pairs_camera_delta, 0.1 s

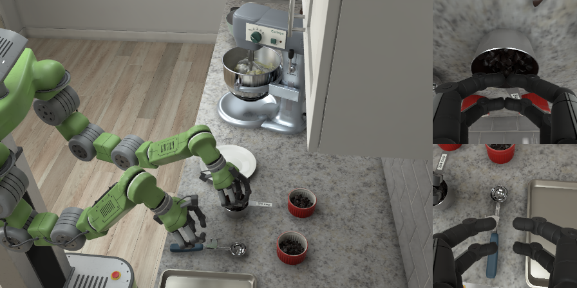R -45 251 1267, 60 60 53, 2 66 -75, 19, tips 19 -18 131, 18 18 131, -18 18 131, -18 -18 131. L 82 183 1439, 51 77 38, 41 -61 67, 1, tips 18 9 131, 18 -8 131, -18 -6 131, -18 6 132. Camera 1136, -3 -75 -66

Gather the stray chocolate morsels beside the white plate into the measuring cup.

R: position x=+0 y=+0 z=+0 grip=+1 thumb thumb_x=+0 thumb_y=+0 thumb_z=+0 index index_x=+0 index_y=+0 index_z=+0 middle middle_x=+0 middle_y=-1 middle_z=+0 ring ring_x=+0 ring_y=+0 ring_z=+0 | L: grip=+14 thumb thumb_x=+0 thumb_y=+8 thumb_z=-1 index index_x=+0 index_y=-9 index_z=+0 middle middle_x=+0 middle_y=-10 middle_z=-1 ring ring_x=+0 ring_y=+10 ring_z=-1
